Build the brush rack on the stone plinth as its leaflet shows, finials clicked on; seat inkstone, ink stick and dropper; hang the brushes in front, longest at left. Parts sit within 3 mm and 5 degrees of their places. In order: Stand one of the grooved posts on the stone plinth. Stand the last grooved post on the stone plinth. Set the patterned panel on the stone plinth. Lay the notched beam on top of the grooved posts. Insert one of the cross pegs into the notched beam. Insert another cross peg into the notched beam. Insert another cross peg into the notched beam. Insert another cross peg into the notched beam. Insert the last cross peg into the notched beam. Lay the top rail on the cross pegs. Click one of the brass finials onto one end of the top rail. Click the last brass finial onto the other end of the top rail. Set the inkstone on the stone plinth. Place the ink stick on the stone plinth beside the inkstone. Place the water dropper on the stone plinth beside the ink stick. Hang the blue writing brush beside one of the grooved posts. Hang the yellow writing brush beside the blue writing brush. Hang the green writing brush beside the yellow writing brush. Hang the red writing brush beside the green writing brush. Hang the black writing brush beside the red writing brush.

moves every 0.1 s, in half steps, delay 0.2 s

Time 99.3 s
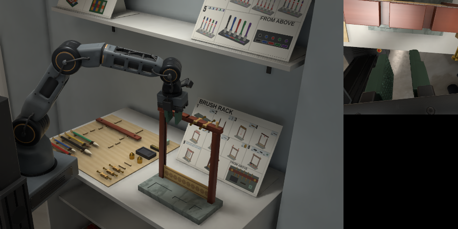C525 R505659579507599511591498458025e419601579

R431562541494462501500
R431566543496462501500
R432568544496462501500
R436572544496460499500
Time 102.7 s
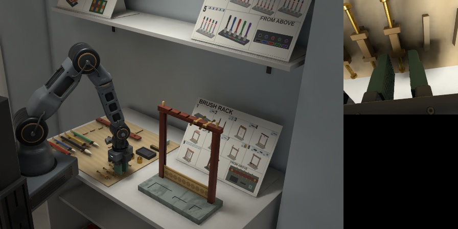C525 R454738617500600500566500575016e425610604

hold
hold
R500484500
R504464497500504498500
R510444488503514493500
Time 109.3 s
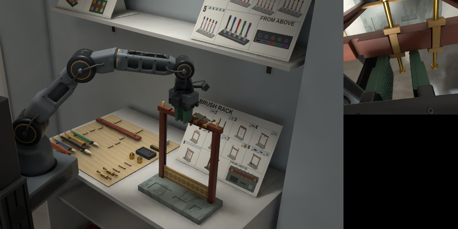C525 R515657579503600500575498434025e429609581

R442486519502530498500
R429508523500536500500
R423528524500538500500
R427548523500540500500
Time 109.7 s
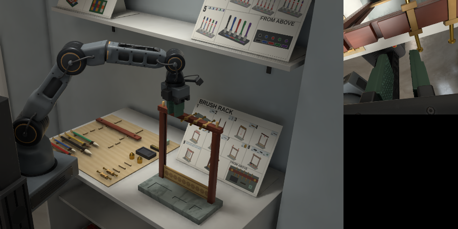C525 R506653582505600499563497422025e421603582

R429558523500540500500
R431564522500538500500
R433570524502538498500
R435574526504540497500
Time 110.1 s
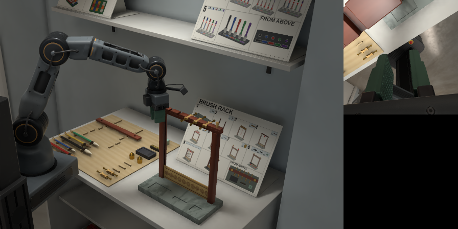C525 R490663588505600498538496407025e408595583

R438576529504540499500
R440580529506538501500
R442580531509538503500
R446580530509540505500
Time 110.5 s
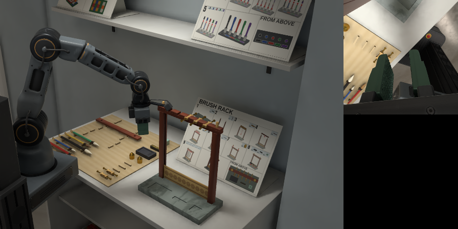C525 R477680594506600499509498400025e400593584

R448580530507540505500
R450580530507538507500
R452578529507536509500
R455576527505536509500
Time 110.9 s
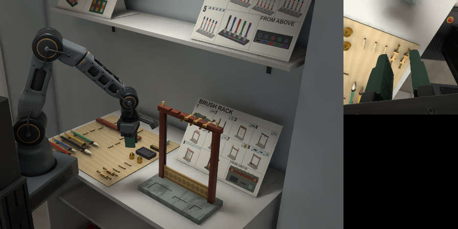C525 R465697600503600503480504402025e400593586

R457576527503538510500
R459578524504538512500
R461576522502536514500
R464578519502532512500
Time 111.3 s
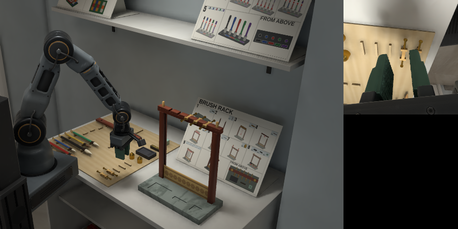C525 R456714606498600507454505412025e408596590

R472576516501528510500
R483564509501518506500
R492544503
R498522500500500500500
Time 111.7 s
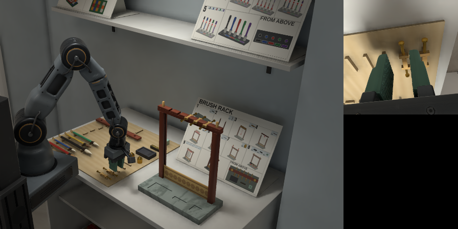C525 R449731610491599509435501424025e420603595

R500508500
hold
hold
R498506500
R498514500500500502500
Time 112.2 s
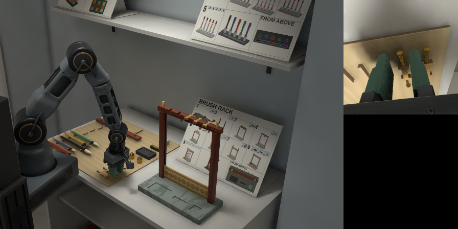C525 R449735610491599510434501425025e425607597

R498518500
R500516500
hold
R500502500
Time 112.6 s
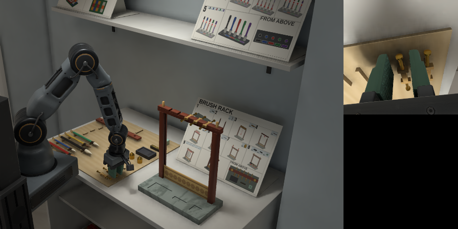C525 R449738610490599510434500425025e427609597

hold
R500500500500500500475
hold
hold
hold
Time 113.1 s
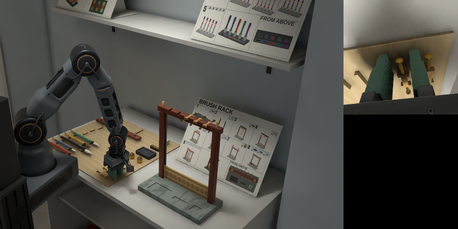C525 R449739610490599510434501425021e427610598

hold
hold
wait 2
R500482500
R504462497500504498500
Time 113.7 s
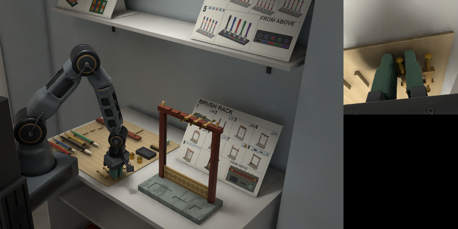C525 R449739610490599510434501425015e427610598

R513444490501514494500
R524432482504526489500
R529424478506532485500
R531424475506534485500
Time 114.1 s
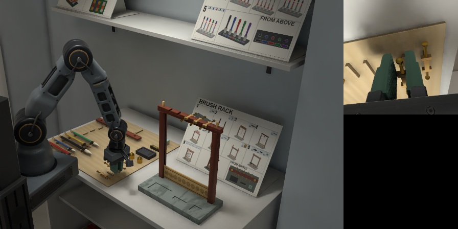C525 R450730609494599511429503430015e422605595

R530424473506536487500
R532426471506536489500
R532426471508536489500
R532426471508536489500
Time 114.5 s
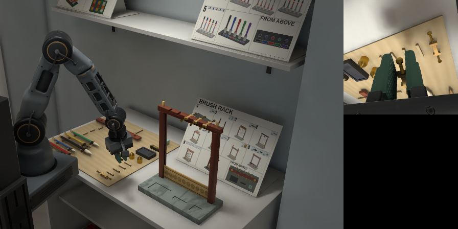C525 R457713603508598516414515451015e407596588

R532426469509536491500
R532424469511536490500
R534424469511534490500
R536424468511534490500
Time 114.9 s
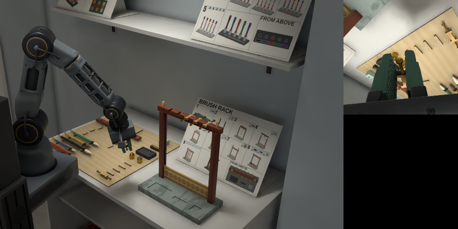C525 R463697597520596519406524477015e394591583

R538424470511536490500
R538422470513536490500
R540422470513536490500
R544422469513536490500
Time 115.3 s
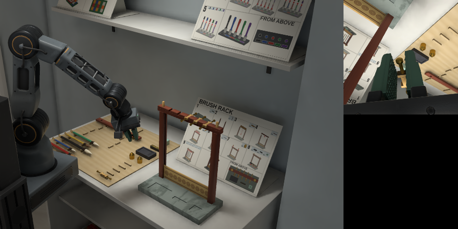C525 R471681590532593520405532504015e384590581

R549426473511536490500
R551428476511536490500
R556434484508534489500
R563438489508536489500
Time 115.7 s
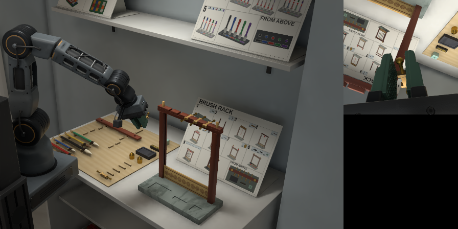C525 R480664584543588518413537532015e380589581

R574448497507536491500
R582458508505536493500
R582482520500534498500
R573502526494530503500
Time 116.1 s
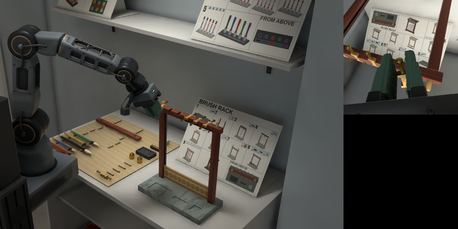C525 R497651582554584508429540558015e388590581

R547522519494520503500
R522530509
R502522502500502500500
hold
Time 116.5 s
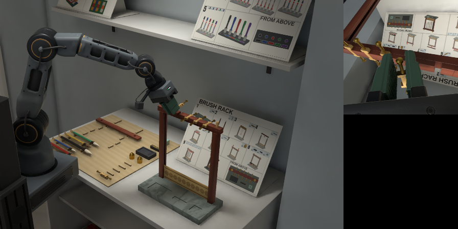C525 R507653586553585498438540567015e398592583

hold
R500500500
hold
R500504500
R500510500
R498512502
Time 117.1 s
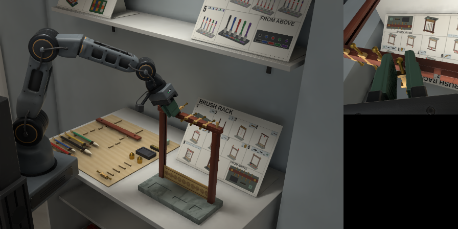C525 R507655586553585498438540567015e399592583

R498510502
R499506504501500504500
R501502506504498512500
R501500504506496525500
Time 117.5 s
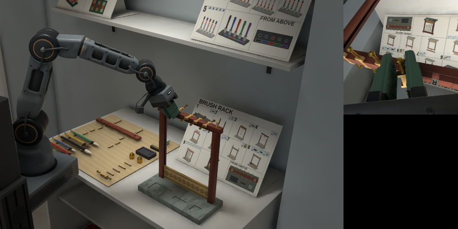C525 R507657586553585498438540567015e400593583

R500500500507496533500
R502502500510496537500
R500504500510496537500
R500504498510498539500
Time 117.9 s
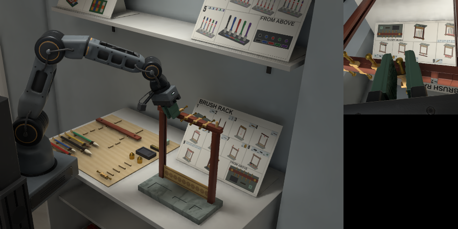C525 R507657587538592502431527567015e405594583

R500504498509498533500
R500504498505498519500
hold
hold
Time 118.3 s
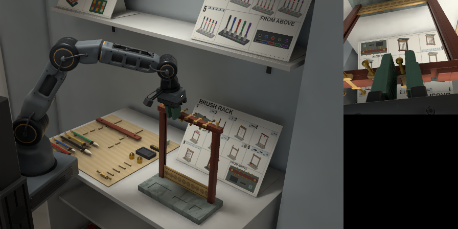C525 R507658586511599510425501566015e418601582

hold
R502500500500500500510
hold
hold
hold
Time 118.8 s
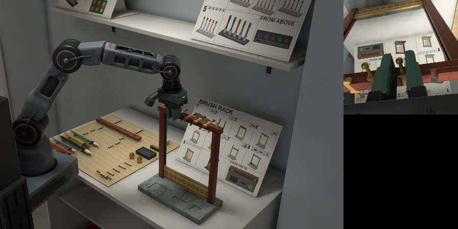C525 R507658586510599510425500566015e418601582

hold
hold
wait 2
R492484503500498498500
R483472507499494496500
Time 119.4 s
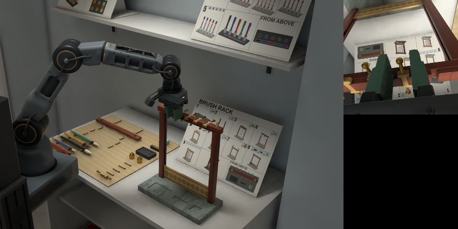C525 R507658586510599510425500566025e419601582

R458476514501484494500
R434496520503472493500
R422518522504464497500
R422538522502462502500
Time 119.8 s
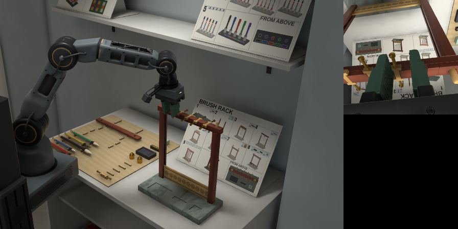C525 R503654588512599511421503562025e413598582

R430554518500462502500
R434562518500460502500
R438564515498460502500
R442568515498462502500
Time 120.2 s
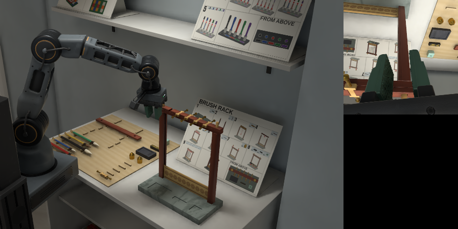C525 R487661592509598515408503538025e401593582

R445568514498462500500
R447570514496460499500
R449570514496462499500
R451570513498462500500
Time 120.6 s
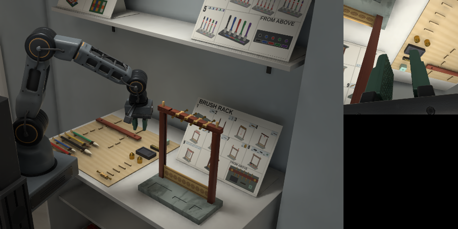C525 R474676596504599516400502510025e396592583

R453570513498462500500
R455570513498460498500
R455572513498462498500
R457572512500462500500
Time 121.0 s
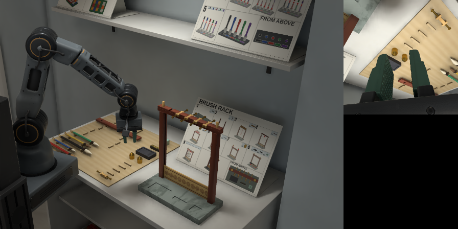C525 R463693599500599514403503477025e398592584

R457574512500460500500
R457574512498460500500
R455578511498462502500
R457578508501464504500
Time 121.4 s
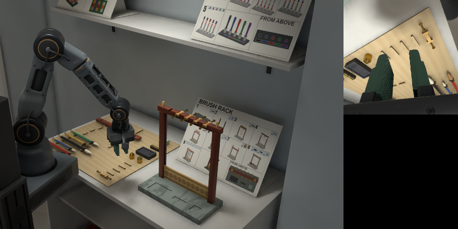C525 R455707602497599513412503453025e402594586

R458582506501466504500
R464580505498470502500
R478566503498482502500
R490546501
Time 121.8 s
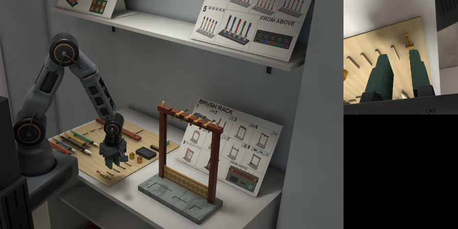C525 R445727604491599510430501429025e418601592

R498522498502498500500
hold
R500500500500500500500
hold
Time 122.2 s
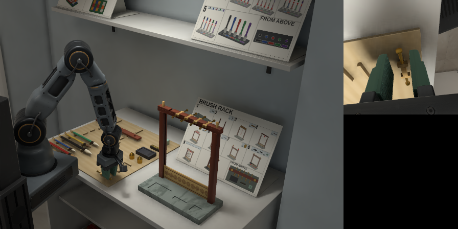C525 R443735604490599509434500425025e423605593

hold
R502508500
R502516500
R500518500
